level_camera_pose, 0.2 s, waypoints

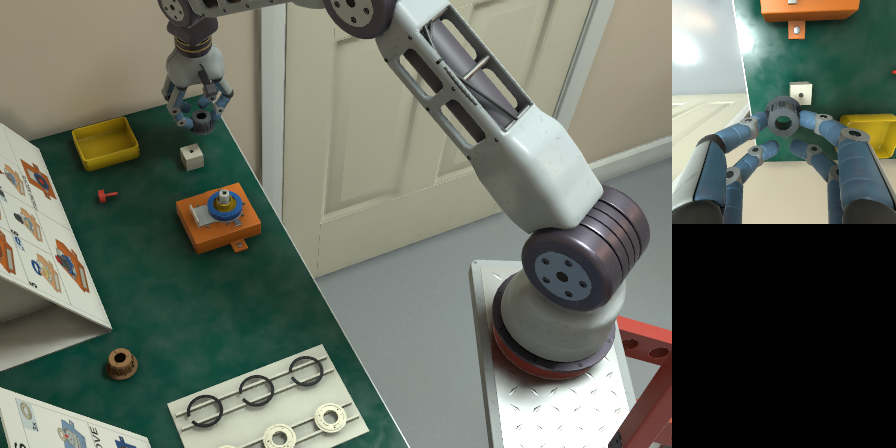R -178 1073 1131, -2 100 4, -90 0 -43, 30, tips 18 -23 146, 18 23 146, -18 14 144, -18 -13 144. Camera 1165, 5 77 64, 100 -6 0
R456768533498600504410500457030t500500500i500500500m500500500r500500500

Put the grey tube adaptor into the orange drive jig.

R461764520500600504401500483014t500510497i500486496m500496498r500504498
